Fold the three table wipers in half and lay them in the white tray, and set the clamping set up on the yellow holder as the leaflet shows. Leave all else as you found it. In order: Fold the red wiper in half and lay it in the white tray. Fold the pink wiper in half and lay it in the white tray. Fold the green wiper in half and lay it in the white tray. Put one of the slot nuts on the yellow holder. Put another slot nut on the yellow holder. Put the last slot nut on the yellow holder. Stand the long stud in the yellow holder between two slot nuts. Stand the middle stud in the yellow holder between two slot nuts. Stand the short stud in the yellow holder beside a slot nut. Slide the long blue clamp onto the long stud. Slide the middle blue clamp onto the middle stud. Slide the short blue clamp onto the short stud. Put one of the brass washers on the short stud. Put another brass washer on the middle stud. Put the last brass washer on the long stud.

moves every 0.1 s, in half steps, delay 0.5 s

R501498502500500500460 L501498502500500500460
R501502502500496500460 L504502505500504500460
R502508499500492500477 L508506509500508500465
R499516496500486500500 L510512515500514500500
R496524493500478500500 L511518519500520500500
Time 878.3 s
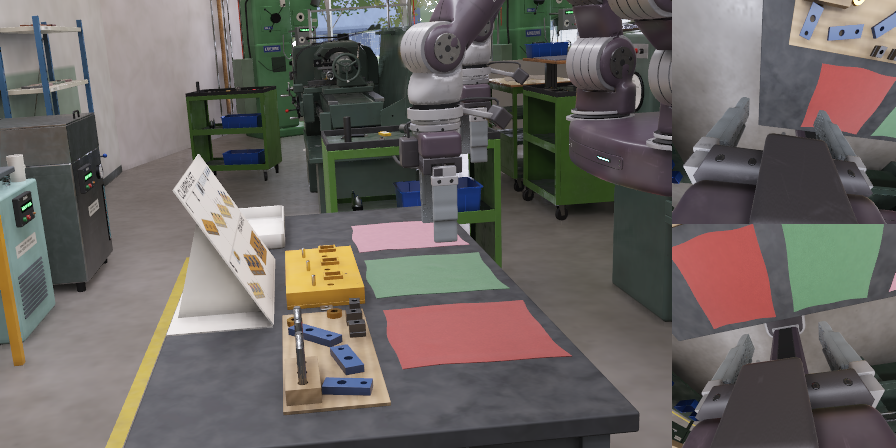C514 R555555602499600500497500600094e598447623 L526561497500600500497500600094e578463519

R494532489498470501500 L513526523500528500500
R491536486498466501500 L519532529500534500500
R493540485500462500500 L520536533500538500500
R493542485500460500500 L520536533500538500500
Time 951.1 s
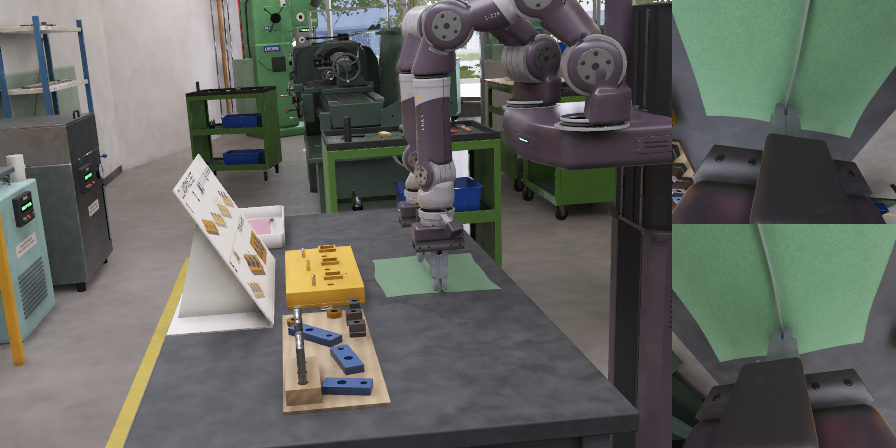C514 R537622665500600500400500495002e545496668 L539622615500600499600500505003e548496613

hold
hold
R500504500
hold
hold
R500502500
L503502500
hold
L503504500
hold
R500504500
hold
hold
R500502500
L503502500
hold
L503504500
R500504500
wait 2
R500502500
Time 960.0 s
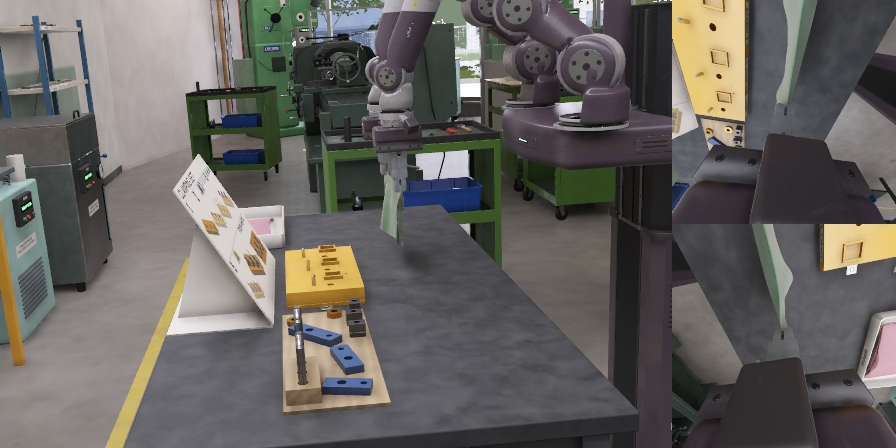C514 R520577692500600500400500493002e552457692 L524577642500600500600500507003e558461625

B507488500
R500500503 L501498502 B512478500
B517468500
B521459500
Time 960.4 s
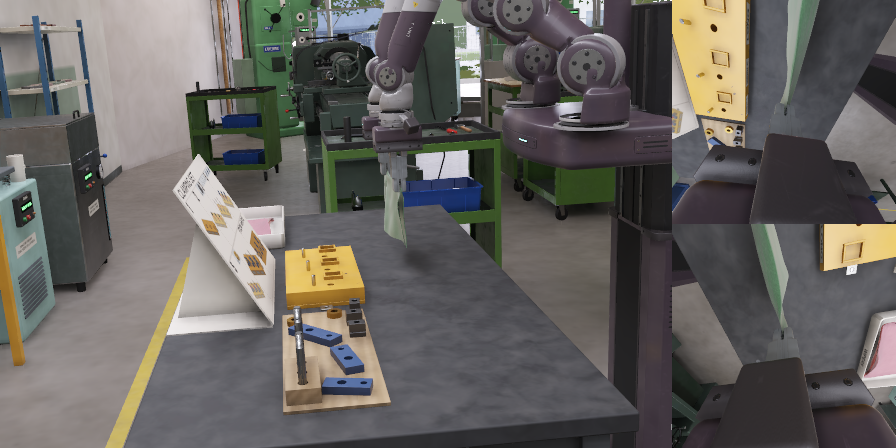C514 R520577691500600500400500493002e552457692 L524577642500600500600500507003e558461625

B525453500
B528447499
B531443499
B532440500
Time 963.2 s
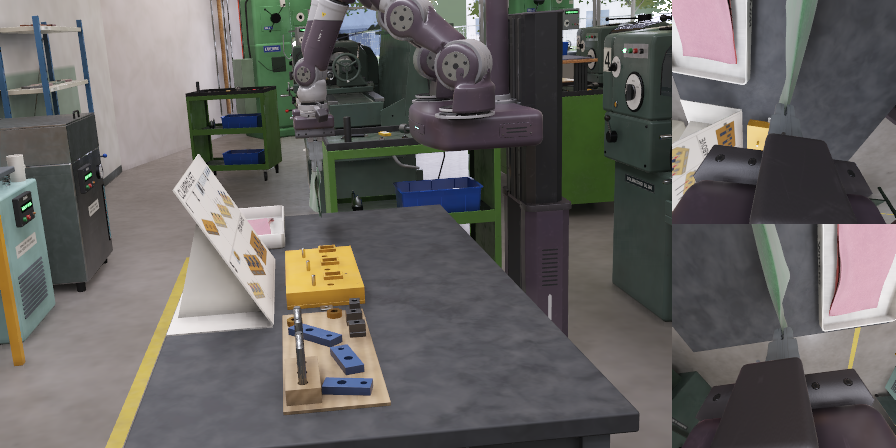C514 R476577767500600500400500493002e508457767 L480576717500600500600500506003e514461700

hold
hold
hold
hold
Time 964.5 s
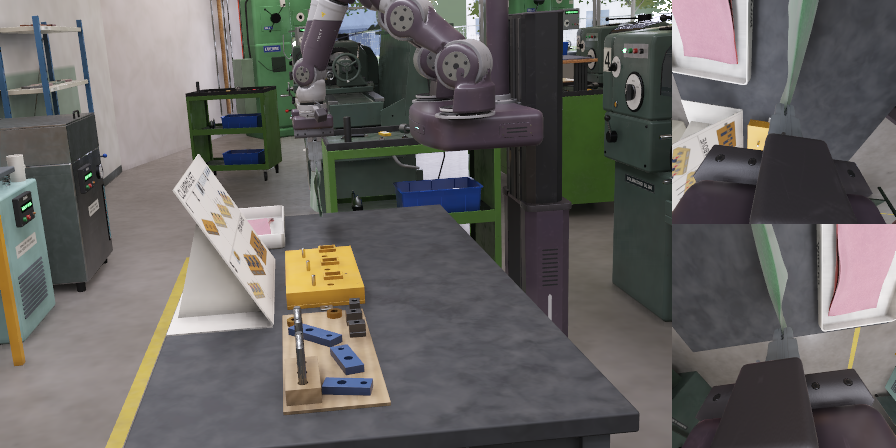C514 R475577767500600500400500493002e507457767 L479576717500600500600500506003e513461700

R441498504500500516500 L443500506499500514500
R440498506500500516500 L443498506500500516500
R441498504500500516500 L440498506500500516500
R441498504500500516500 L440498506500500516500
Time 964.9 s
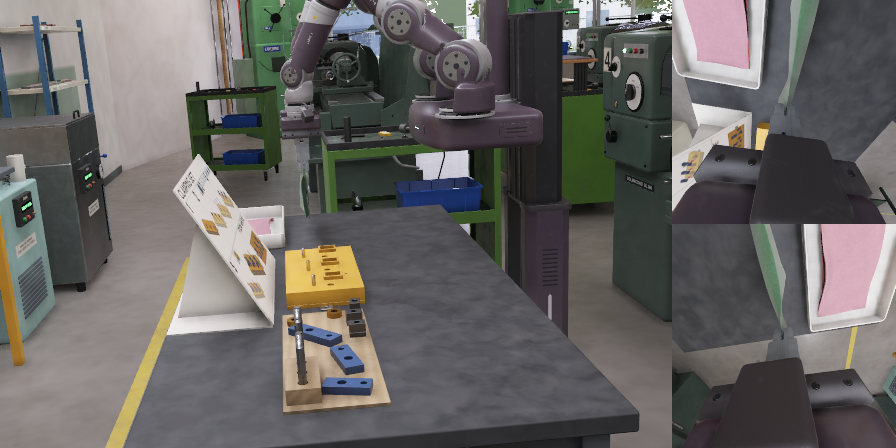C514 R466577768500600499400500493002e504460768 L470577718499600500600501506003e510464700

R440498506498500517500 L441500504498500517500
R443498506498500517500 L441500504498500517500
R443500506500500516500 L440500506500500516500
R441502504500500516500 L440504506500500516500
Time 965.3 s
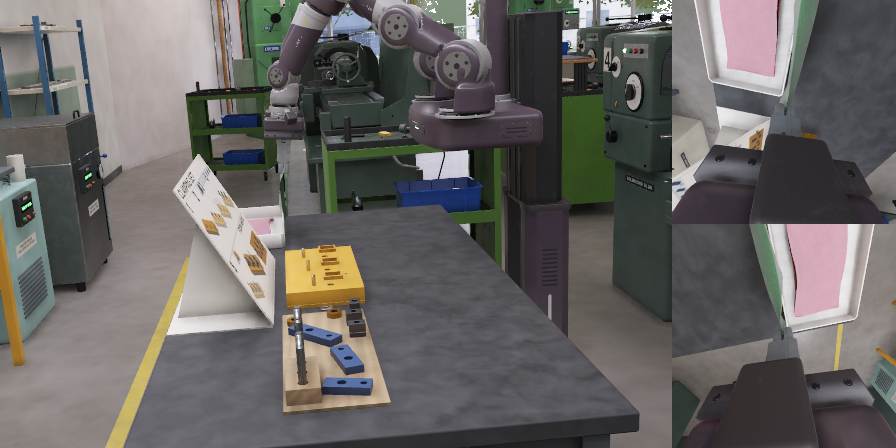C514 R453577769490600499401490493002e501463769 L457577719490599499599510506003e507468700

R442506502500500516500 L440506503501500517500
R442512502498502517500 L443512503501500517500
R444516502500502518500 L444516502498500517500
R449522501501500517500 L449524501498500517500
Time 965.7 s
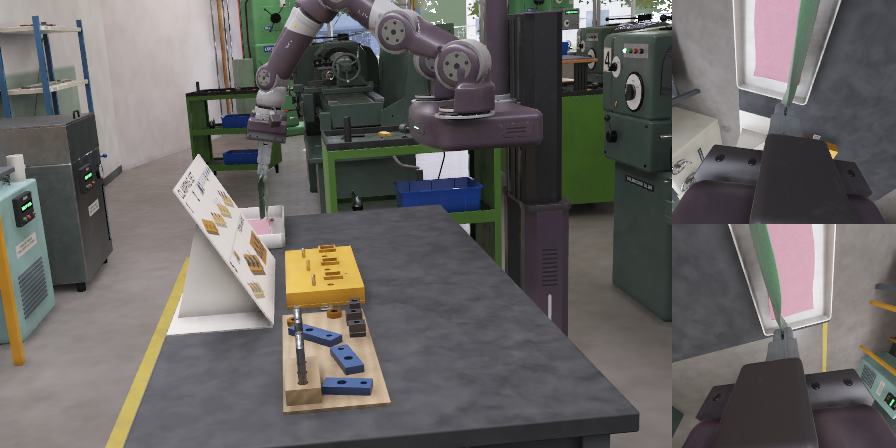C514 R440577771480598498402480493002e498467770 L444577721480598498598521506003e503473701

R452526498500500516500 L452528498500500516500
R459526498499500514500 L459526498501500514500
R468522496500500513500 L467522498500500513500
R476516496500500510500 L476516499499500511500
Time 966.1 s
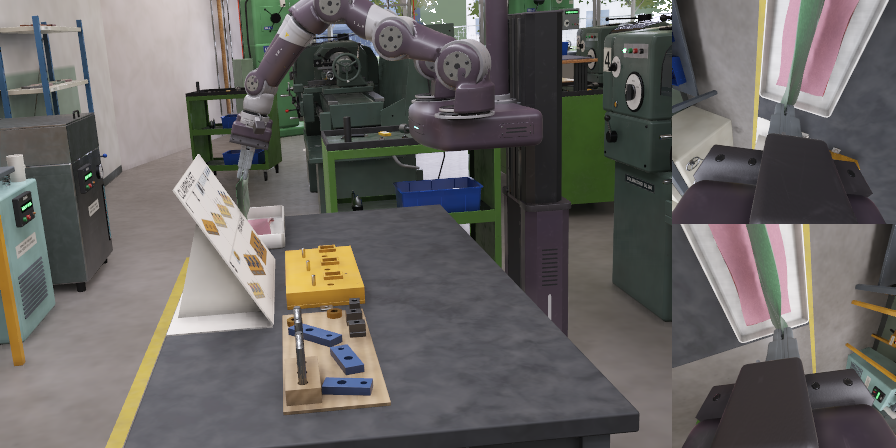C514 R427579771469595498405469494002e494473771 L431579721469595498595531506003e499479702

R485510497499500508500 L486512499
R494504499 L493506498
L499500498
R503498497 L502498499501500502500
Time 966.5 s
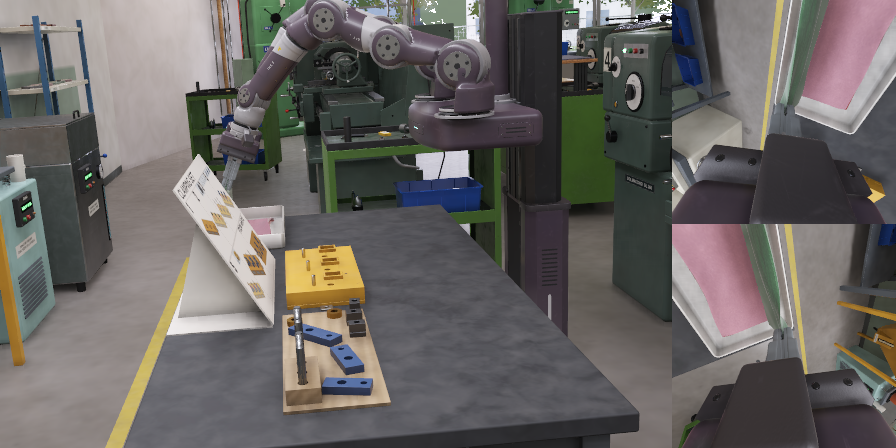C514 R417585772460592498408460494002e489481771 L421585721460592498592540506003e495488702

hold
hold
hold
hold
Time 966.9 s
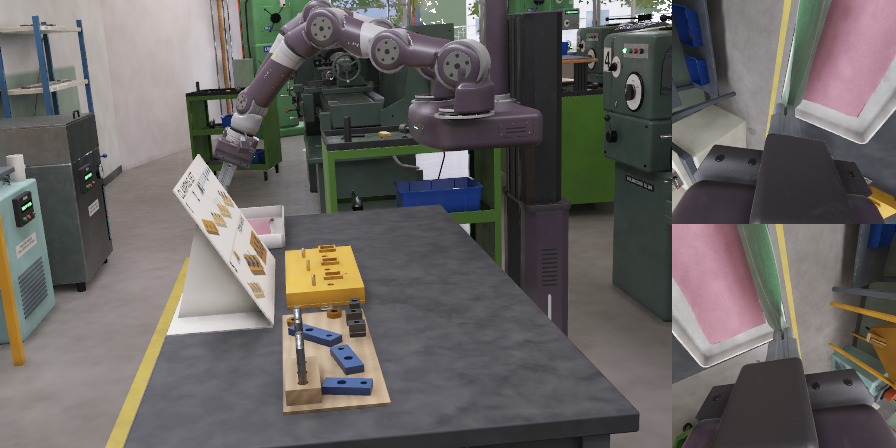C514 R414587771456590497410456494002e488485771 L418588721457590497590543506003e494493703

hold
hold
hold
hold
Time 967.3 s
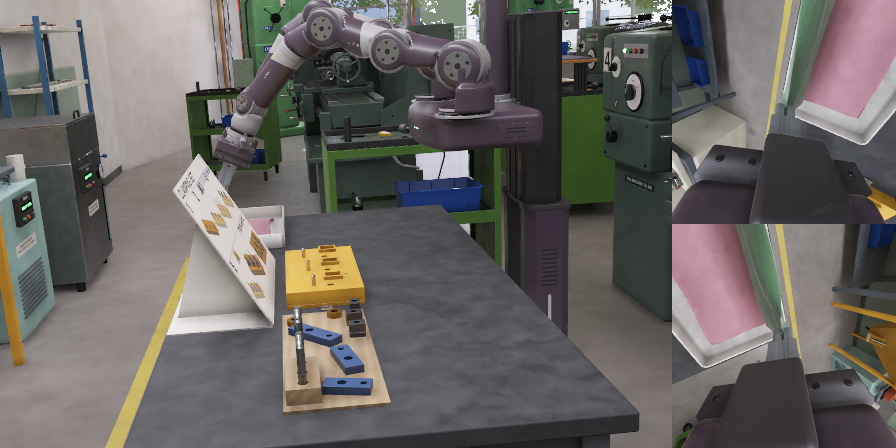C514 R414587771456590497410456494002e488485771 L418588721457590498590543506003e494493702

hold
hold
hold
hold
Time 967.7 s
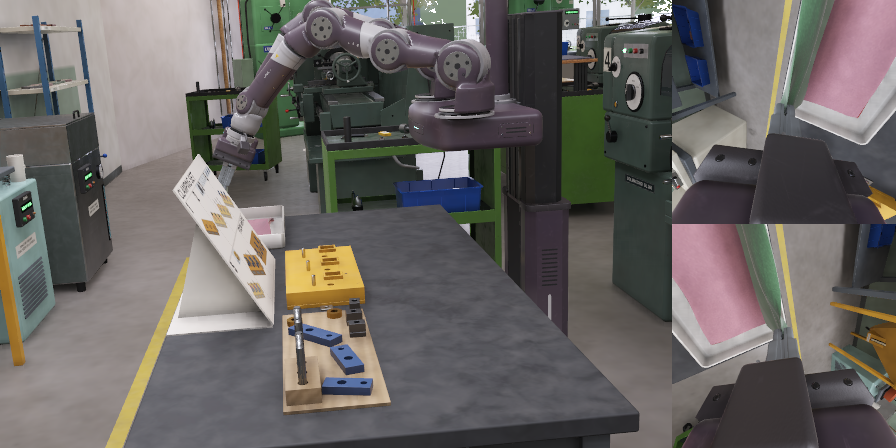C514 R414587771456590497410456494002e488485771 L418588721457590498590543506003e494493702

hold
hold
R497502500 L499500498
R492506499 L494502499498500501500
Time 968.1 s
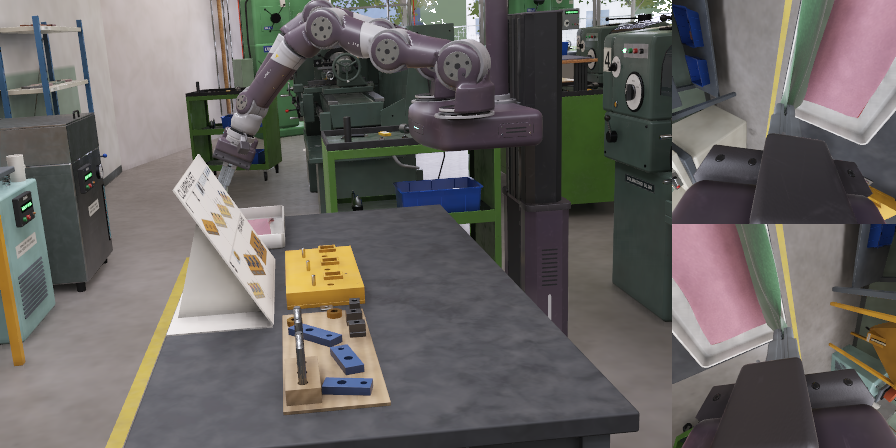C514 R414587771456590497410456494002e488485771 L418588721457590498590543506003e494493702

R492506499 L494506499
R497506500 L494508499
R502508499 L502508499
R506510498 L506510498
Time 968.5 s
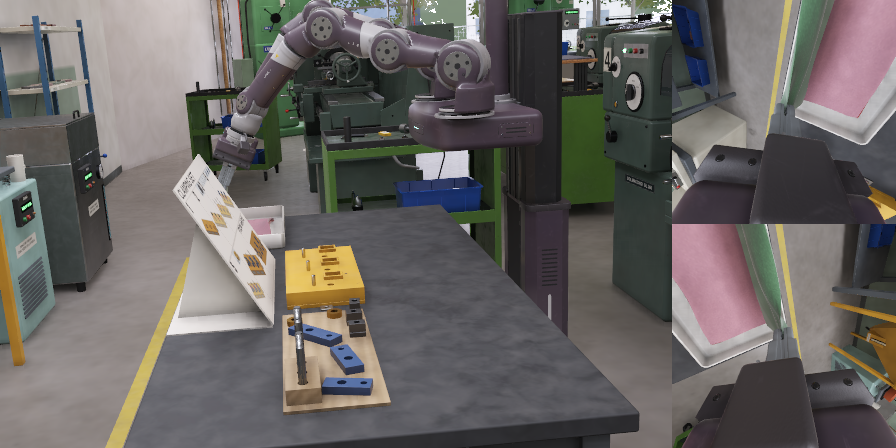C514 R414587771456590497410456494002e488485771 L418588721457590498590543506003e494493702

R512510498 L512510498
R516510500 L514510499
R518510500500498500500 L520510499
R523510499 L523510499
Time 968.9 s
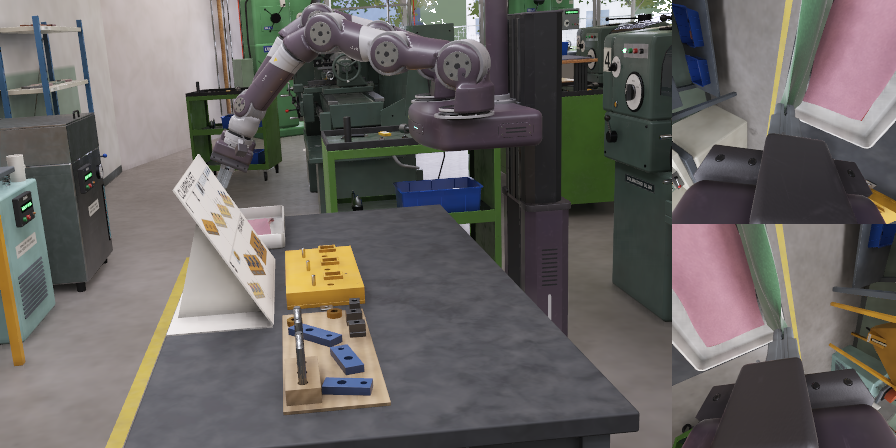C514 R412589771456590497410456494002e487487771 L416589722457590497590543506003e493495703

R526510500 L526512500
R526510500 L526512500
R526514500 L526514500
R526514500 L526514500
